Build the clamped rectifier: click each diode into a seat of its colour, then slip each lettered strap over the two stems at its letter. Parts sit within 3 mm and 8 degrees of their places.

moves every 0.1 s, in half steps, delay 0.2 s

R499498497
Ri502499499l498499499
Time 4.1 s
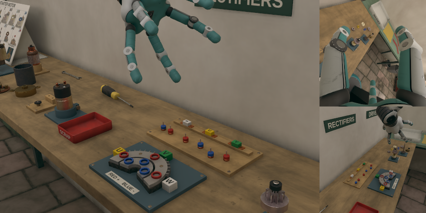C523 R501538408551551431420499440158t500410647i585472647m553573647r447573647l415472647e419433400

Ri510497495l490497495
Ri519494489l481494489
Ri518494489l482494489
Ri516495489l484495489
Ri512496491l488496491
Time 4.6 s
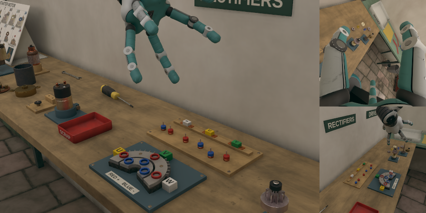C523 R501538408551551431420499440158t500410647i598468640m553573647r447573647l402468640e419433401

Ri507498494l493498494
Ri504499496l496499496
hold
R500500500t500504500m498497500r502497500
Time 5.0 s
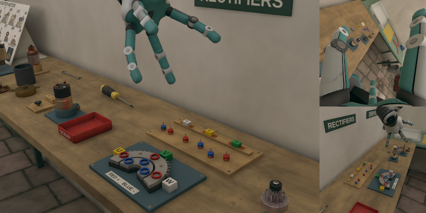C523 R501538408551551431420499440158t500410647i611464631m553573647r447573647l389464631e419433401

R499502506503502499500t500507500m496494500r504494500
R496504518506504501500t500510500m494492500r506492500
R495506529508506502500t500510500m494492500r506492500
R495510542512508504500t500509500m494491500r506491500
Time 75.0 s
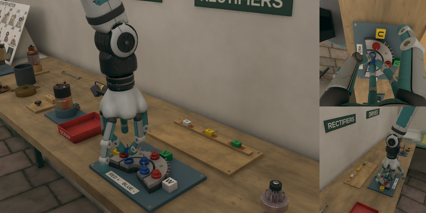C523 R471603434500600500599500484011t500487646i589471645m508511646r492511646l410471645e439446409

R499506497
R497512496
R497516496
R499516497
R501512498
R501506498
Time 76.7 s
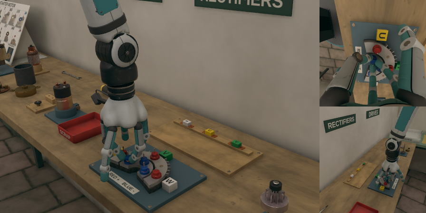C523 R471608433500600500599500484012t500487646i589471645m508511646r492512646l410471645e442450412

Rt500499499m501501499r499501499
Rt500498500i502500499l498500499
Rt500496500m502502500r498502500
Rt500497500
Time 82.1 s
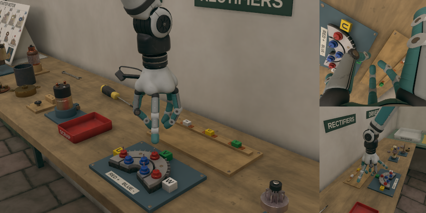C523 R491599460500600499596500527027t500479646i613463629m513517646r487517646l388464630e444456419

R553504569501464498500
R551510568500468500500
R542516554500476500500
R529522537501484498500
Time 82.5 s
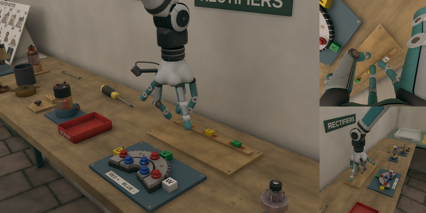C523 R502600475500600499585500552027t500479646i613463629m513518646r487517646l388464630e448466425

R514518516503492499500
R504510502
R499504497
R499500497
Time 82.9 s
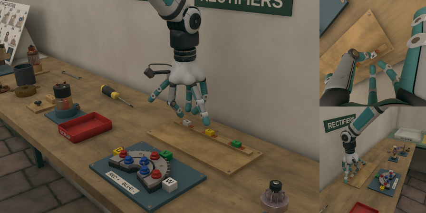C523 R509604484500600499577501563027t500479646i613463629m513518646r487517646l388464630e452477430

hold
hold
hold
R499508497
R501520498
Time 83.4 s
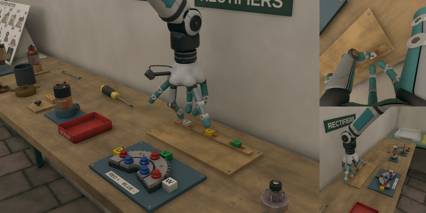C523 R509605484500600500577500563027t500479646i613463629m513518646r487517646l388464630e452477430

R501524498
R501522498
R499516497
R499512497
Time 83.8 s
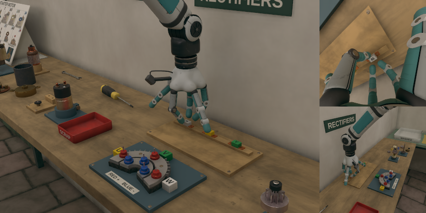C523 R509609484500600500577501563027t500479646i613463629m513518646r487517646l388464630e453480431

hold
hold
hold
Rt500503500m498498500r502498500
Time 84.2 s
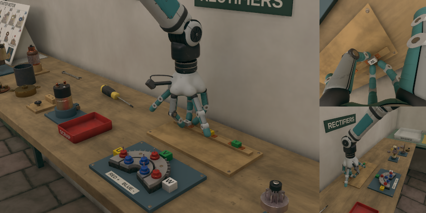C523 R509612484500600500577500563027t500479646i613463629m513518646r487517646l388464630e454482431

Rt500505500m497496500r503497500
hold
Rt500505500m497496500r503496500
Rt500505500m497496500r502496500
Rt500505500m497496500r502496500
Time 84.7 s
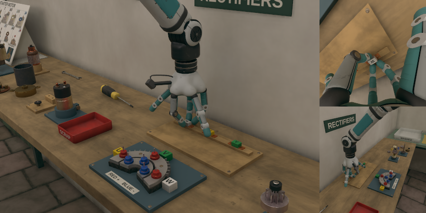C523 R509612484500600500577500563020t500483646i613463629m511515647r489515646l388464630e454482431

Rt500502499m499498499r501499499
Rt500505497i498501502m498496497r502496497l502500502
Rt500508494i494502505m496494495r504494495l506502505
Rm496493496
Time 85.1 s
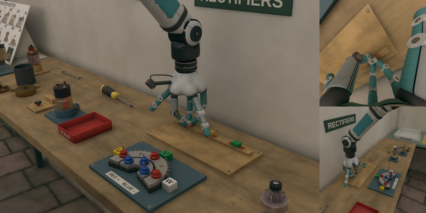C523 R509612484500600500577500563015t500485647i613463629m509513647r491513647l388464630e454482431

R499492497t500509495i494502505r504494497l506502505
R499480497i494502505m498493497r502494498l506502505
R496462489500498500500i494502505l506502505
R489446472500496500500i494502504l506502504
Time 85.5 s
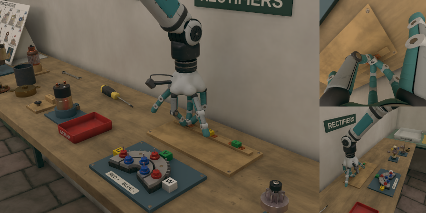C523 R509611484500600500577500563013t500486646i606465634m507512646r492512646l394466635e453481431

R481444448500494500500i494502504l506502504
R472456421500492500500i494502504
R465474404500488500500i493502504m498493497r501493497l505502503
R461488398500486500500i493502504
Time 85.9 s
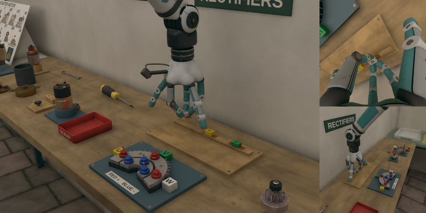C523 R506601476500600500575500566013t500486646i599468640m508512646r493512646l401468640e451471427

R461496398500486500500
R462498396499488502500i495502502m499493496l503501502
R462498396497488501500
R462498396498486499500
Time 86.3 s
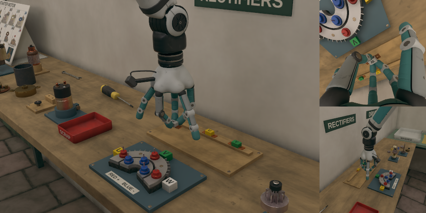C523 R498599455500600501568499573013t500486646i592470644m507512646r492512646l405470643e447458417

R461498398500486500500
R462498401499488502500
R467500413499492502500m500493497r500493497l500499499
R474504431498494499500
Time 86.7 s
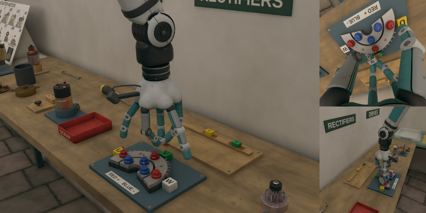C523 R489599433500600500561499580013t500485646i589471645m508512646r492512646l407470644e445449407

R483506454498496499500
R491506478l503501501
R497506492
hold
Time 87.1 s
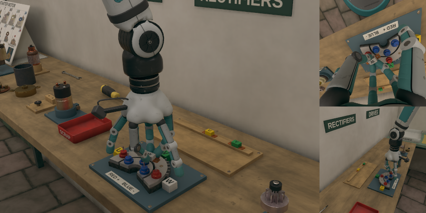C523 R485600421500600500557500582013t500485647i589471645m508512646r492512646l408470643e444446400

hold
hold
Rm501493498
hold
hold
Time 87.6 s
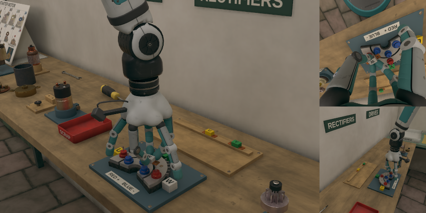C523 R484601420500600500557500582013t500485647i589471645m508512646r492512646l410471645e445446400

hold
R498502499497500501500r499493497
R500506500496498500500
R500508500
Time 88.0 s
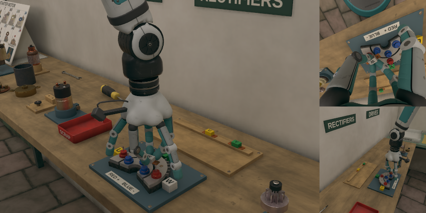C523 R484601420500600500557500582013t500485647i589471645m508512646r492512646l410471645e445446400

R498508499498500499500
R496508498
R499510497
R499512497
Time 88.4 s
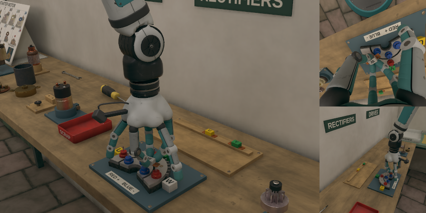C523 R484602420500600497557502582013t500485647i589471645m508512646r492512646l410471645e446448402

R499512497t500510494m501493497r498493498
R499508497
R499504497
hold
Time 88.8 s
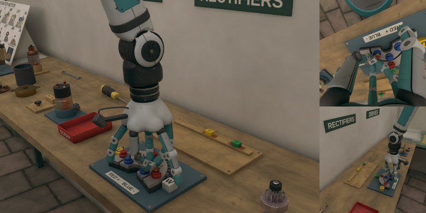C523 R484605420500600497557502582013t500485647i589471645m508512646r492512646l410471645e447449403

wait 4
Rt500505497m501496499r499497499
Rt500501500m500499500r500499500
Rt500499500m500501500r500501500
Rm501501500r499501500
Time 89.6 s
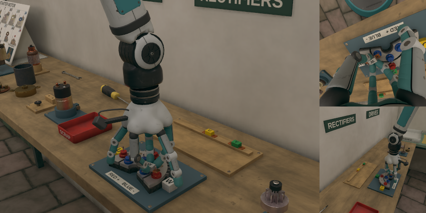C523 R484606420500600497557502582013t500485646i589471645m508511646r492511646l410471645e448450403

Rt500499500
Ri502499499m502501500r498501500l498500499
Rt500495499m503504500r496504500
Rt500495499r497503500
Rt500497499i506498497r498503500l494498497
Rt500499500i514496492m502502500l489496493
R498494499i516495490l487496492
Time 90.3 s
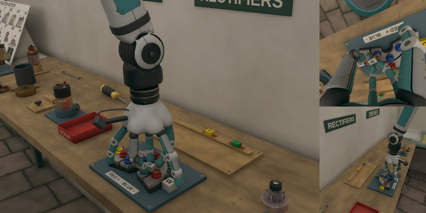C523 R484606420500600497557502582021t500481646i590470644m510515646r489514646l409471644e448450403

R498484499i515495490r499501501l488496492
R507474508i510497493l491497494
R520470523500502500500i506498495l492497494
R537474543500506500500i503499497l494498495
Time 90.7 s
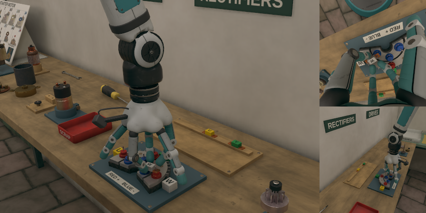C523 R484604420500600497557502582026t500479646i606466635m512517646r488517646l396466636e447449402

R550484561502510501500m500500501
R558494573502512501500i503499497
R560498577503512499500l498500498
R563498576503512499500
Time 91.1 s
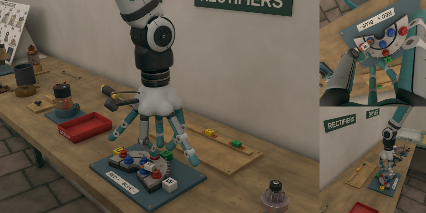C523 R492599429500600497560502580027t500479646i610464631m513517646r487517647l389464630e446449405

R562498573503514499500
R561498575503514499500l497499497
R561498575503514499500
R559502574503512499500
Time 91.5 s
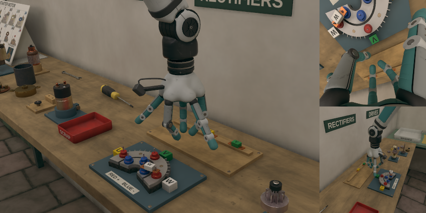C523 R504599444500600498567502575027t500479646i612464630m513517647r487517647l389464631e451458412

R555506569503510499500
R546514556503508499500l498499498
R531522536501506498500
R516522517
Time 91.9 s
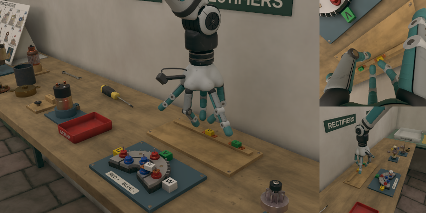C523 R518600462500600499574501567027t500479646i612464630m513517647r487517647l388464630e456470419

R504514504l500500499
R500506500
hold
R499500497l497499497
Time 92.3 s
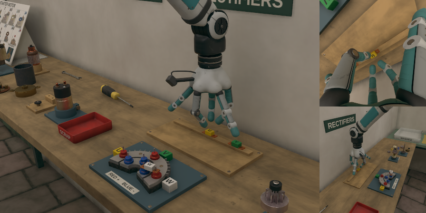C523 R523604468500600499576501565027t500479646i612464630m513517647r487517647l387463629e459477422

Rl496499496
Rl496499496
Rl496499496
hold
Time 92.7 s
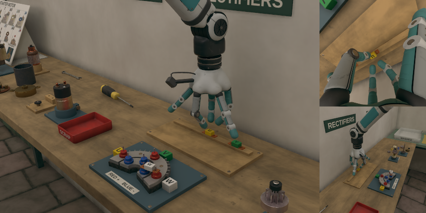C523 R523605468500600499576500565027t500479646i612464630m513517647r487517647l390465632e459478422

hold
R499508497502502501500
R501518498
R501524498
R499522497
R499516497
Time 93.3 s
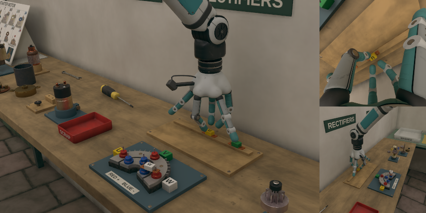C523 R523608468500600500577500564027t500479646i612464630m513517647r487517647l389464631e460479422

R498512499
hold
R499500497
hold
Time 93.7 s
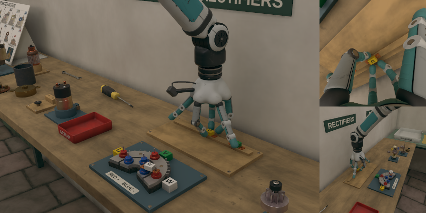C523 R523612468500600500577500564027t500479646i612464630m513517647r487517647l389464631e461482423

hold
Rt500501501i501500499m498498500r502498500l498499498
Rt500504501m497495500r503496500
Rt500505500m496495499r504495499
Rt500506500m496495500r504495500
Rt500506500i502499498m496495500r503495500
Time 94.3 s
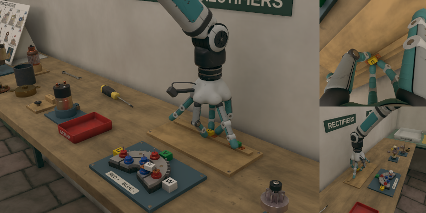C523 R523612468500600500577500564024t500480647i611464631m511516647r488516647l389464631e461482423

Rt500501500m497495500r503496500
Rt500503498m499497498r501498498
Rt500506496i499500500m498495496r503496496l501500501
Rt500511494i496501504m496494495r504494495l504501504
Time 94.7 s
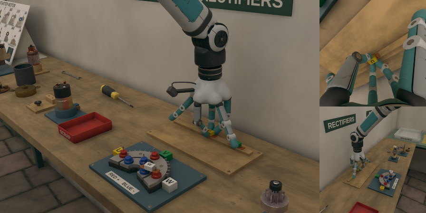C523 R523612468500600500577500564014t500484648i611464631m508512648r491512648l388464630e461482423

Ri493502506m496493495l507502506
R499496497i493502505l507502506
R499486497i494502505r503493496l506502505
R497474496i495502504l505502504
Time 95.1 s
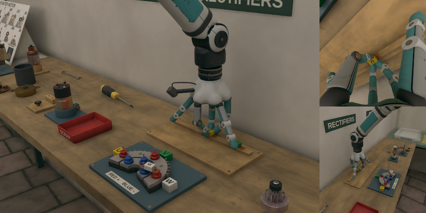C523 R523612468500600500577500564013t500485647i608465634m508512647r493512646l391464632e461482423

R487458491500502500500i494502504l504501503
R473448482500504500500i497501502m497493496l503501502
R451450469500506500500
R429462458500510500500i498501501r502493497
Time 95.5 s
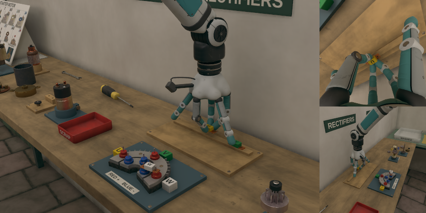C523 R523608468500600500577500564012t500485647i602467639m507511646r493511646l398467638e459478422

R417476450500512500500l502501501
R414488449499512502500
R413496446499514502500i497501502m498492496l503501502
R412498448499514502500i497501502l504501502
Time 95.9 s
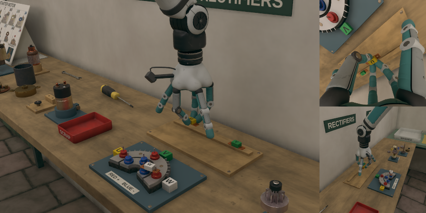C523 R511599461501600500580499560012t500485647i597468641m507511646r492511646l400468640e451462417

R412498448500512500500
R412500448500512500500
R416500449499512502500i500500499l503501501
R423500453499510502500
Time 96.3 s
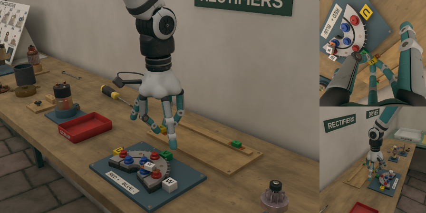C523 R489599449501600500586500550012t500485647i594470644m508511646r492511646l405469643e443452413

R439502461500508500500i500500499l504501502
R454504471i497501501
R475506483499502502500
R492506494
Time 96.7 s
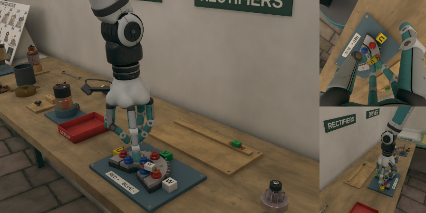C523 R473599439501600500590499543012t500485647i593470643m508511646r492511646l408470644e437445410

R499504497
hold
hold
hold
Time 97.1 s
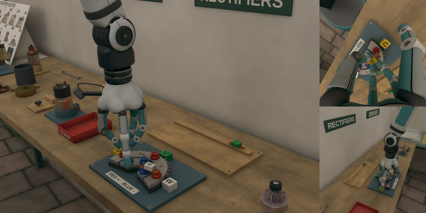C523 R470600437500600499590500543012t500485647i590471644m508511646r492511646l410471645e437445410

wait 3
R502502496499500502500
R502506496498502504500
R501508498498502504500i499500501m499492496r501492496
R501508498
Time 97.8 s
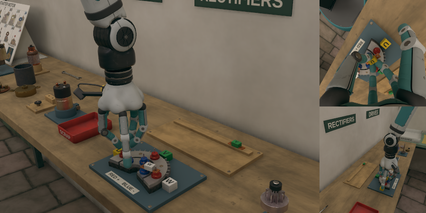C523 R470601437499600499590501543012t500485647i590471644m508511646r492511646l410471645e437446410

R499508497
R499510497
R499512497
R499512497
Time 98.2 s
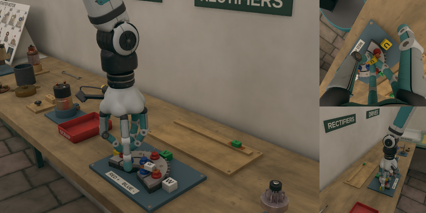C523 R470603437498600498591503542012t500485647i590471645m508511646r492511646l410471645e439447412

R499508497
R499504497
hold
hold
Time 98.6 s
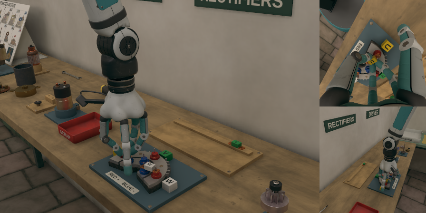C523 R470606437498600498591503542012t500485647i589471645m508511646r492511646l410471645e440449413

hold
hold
Rm499493497r501493497
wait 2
Rt500505497m499496498r500496498
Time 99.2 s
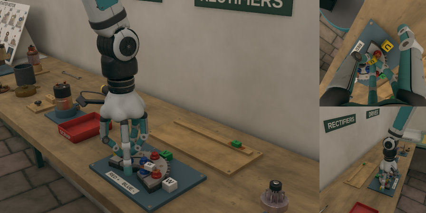C523 R470606437498600498591503542012t500485647i589471645m508511646r492511646l410471645e441449413

Rt500499500m500499500r500499500
Rm500501500r500501500
Rm501501500r499501500
Rt500500499
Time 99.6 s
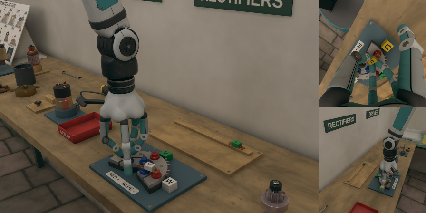C523 R470606437498600498591503542013t500484647i589471645m508511646r492511646l410471645e441449413

Rt500499500m501501500r499501500
Rt500495500i502500499m504504500r496504500l498500499
Rt500494500i512496493m504505500r496505500l488496493
Rt500497500i517494489l484495490
Ri518494488l484495489
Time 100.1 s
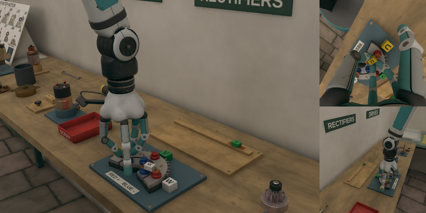C523 R470606437498600498591503542018t500481647i590471645m509513646r491513646l410471645e441449413

R501492498i512496491l488496491
R501480498i508498494l491497493
R513472500500498500500
R539470506500496500500i503499497
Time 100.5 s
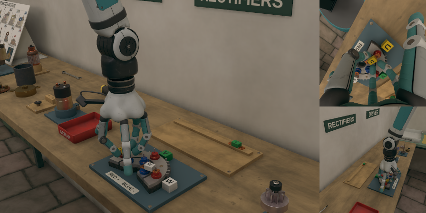C523 R470605437498600498591503542027t500478647i609464633m512517646r488517646l393465634e440449413

R568476511501494498500l499500499
R590488516501490498500
R602496519500488500500
R607498519500488500500l498499498
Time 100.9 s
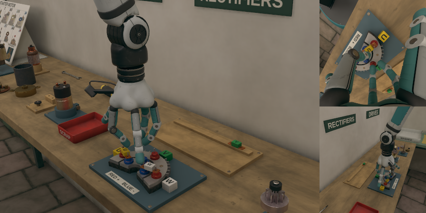C523 R478600439498600498590502544027t500478647i612464630m512517647r487517646l388463630e440448410

R605498518501488498500
R603498517502486496500l498499498
R603498517502486496500
R604498520503486499500
